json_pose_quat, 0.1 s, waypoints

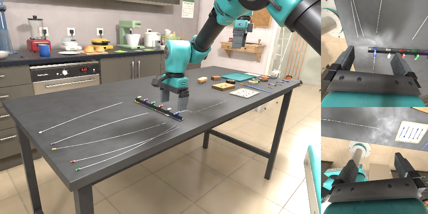R 480 -453 1133, 0 0 -100, 0 -100 0, 94. L 633 -98 929, 0 0 -100, 90 -44 0, 94. Camera 308 658 1215, 42 -84 -35, -89 -46 4
{"right": {"position": [0.480, -0.453, 1.133], "rotation": [0.000, 1.000, 0.000, 0.000], "gripper": 0.094}, "left": {"position": [0.633, -0.098, 0.929], "rotation": [0.000, 0.848, 0.530, 0.001], "gripper": 0.094}}

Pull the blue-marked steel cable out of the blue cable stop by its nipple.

{"left": {"position": [0.633, -0.099, 0.924], "rotation": [0.004, 0.831, 0.557, 0.004]}}
